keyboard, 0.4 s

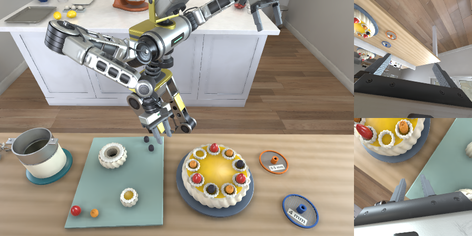R -40 592 505, 28 92 -26, -68 0 -74, 38. L 380 307 863, 35 79 -51, 83 0 56, 110. Camera 692, 1 70 72, 100 -1 0

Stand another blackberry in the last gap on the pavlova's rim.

R> a48 f17 w8 q1
